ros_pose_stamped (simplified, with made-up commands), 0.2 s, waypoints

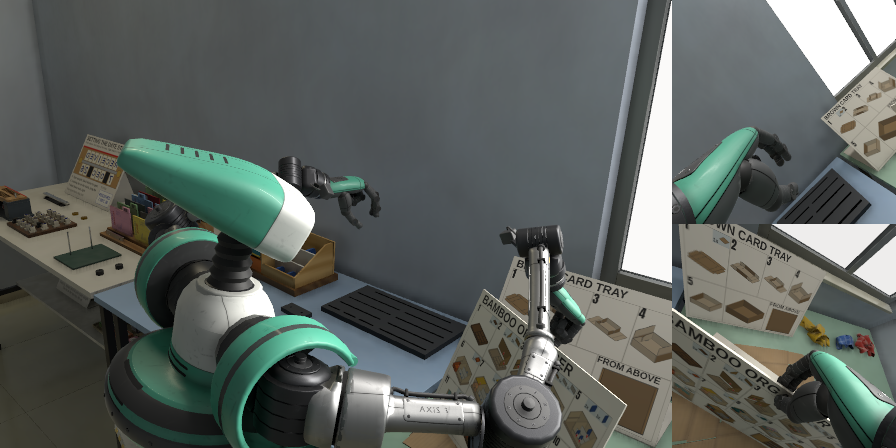R 579 -185 1030, -28 8 -96, 93 -22 -29, 0, tips 15 41 124, 23 54 125, 6 53 126, -10 42 56, -22 42 51. L 499 271 1156, 49 0 -87, -87 0 -49, 30, tips 15 -24 125, 23 -70 125, 7 -70 126, -10 -41 66, -21 -39 60. Base. Camera -247 -821 1605, 49 81 -33, 86 -52 1
right_pose: {position: {x: 0.5793, y: -0.1854, z: 1.0304}, orientation: {x: -0.776, y: -0.614, z: 0.085, w: 0.120}}
right_gripper: {position: 0.0000}
right_thumb: {thumb_x: 0.0149, thumb_y: 0.0407, thumb_z: 0.1241}
right_index: {index_x: 0.0235, index_y: 0.0535, index_z: 0.1250}
right_middle: {middle_x: 0.0060, middle_y: 0.0531, middle_z: 0.1258}
right_ring: {ring_x: -0.0103, ring_y: 0.0421, ring_z: 0.0558}
right_little: {little_x: -0.0219, little_y: 0.0415, little_z: 0.0508}
left_pose: {position: {x: 0.4988, y: 0.2710, z: 1.1559}, orientation: {x: -0.683, y: 0.685, z: -0.179, w: 0.177}}
left_gripper: {position: 0.0303}
left_thumb: {thumb_x: 0.0147, thumb_y: -0.0244, thumb_z: 0.1249}
left_index: {index_x: 0.0233, index_y: -0.0697, index_z: 0.1251}
left_middle: {middle_x: 0.0067, middle_y: -0.0698, middle_z: 0.1257}
left_ring: {ring_x: -0.0095, ring_y: -0.0405, ring_z: 0.0655}
left_little: {little_x: -0.0215, little_y: -0.0388, little_z: 0.0597}
base: {forward: 0.0000, left: 0.0000, turn_left: 0.000}

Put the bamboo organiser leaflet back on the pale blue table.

right_pose: {position: {x: 0.5564, y: -0.1804, z: 1.0456}, orientation: {x: -0.780, y: -0.617, z: 0.060, w: 0.084}}
right_thumb: {thumb_x: 0.0172, thumb_y: 0.0617, thumb_z: 0.1153}
right_index: {index_x: 0.0210, index_y: 0.0450, index_z: 0.1209}
right_middle: {middle_x: 0.0052, middle_y: 0.0413, middle_z: 0.1195}
right_ring: {ring_x: -0.0106, ring_y: 0.0423, ring_z: 0.0557}
right_little: {little_x: -0.0215, little_y: 0.0415, little_z: 0.0506}
left_pose: {position: {x: 0.4983, y: 0.2711, z: 1.1560}, orientation: {x: -0.683, y: 0.685, z: -0.179, w: 0.178}}
left_thumb: {thumb_x: 0.0148, thumb_y: -0.0245, thumb_z: 0.1249}
left_middle: {middle_x: 0.0067, middle_y: -0.0703, middle_z: 0.1256}
left_ring: {ring_x: -0.0096, ring_y: -0.0405, ring_z: 0.0652}
left_little: {little_x: -0.0212, little_y: -0.0388, little_z: 0.0592}
base: {forward: 0.0000, left: 0.0001, turn_left: 0.000}
